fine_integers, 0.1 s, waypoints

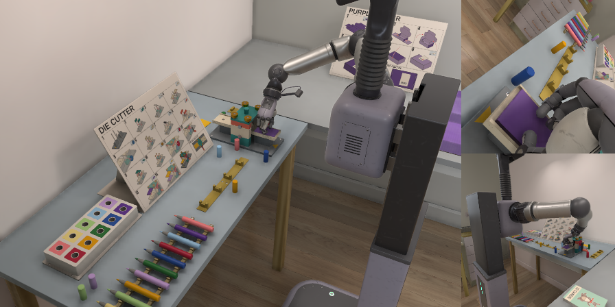R 400 -212 62, 0 0 -100, 0 100 0, 10, tips 14 23 90, 14 56 91, 5 36 63, -8 34 55. Base. Camera -151 1112 1007, 38 -72 -59, -88 -47 0
40010,-21237,6202,30,-31376,-25,1040,1430,2320,9021,1433,5611,9149,533,3629,6254,-815,3375,5549,0,0,0

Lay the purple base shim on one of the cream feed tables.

39994,-21256,6751,45,-31368,-6,960,1435,2349,9045,1459,5572,9116,531,3632,6291,-815,3363,5580,42,2,-1
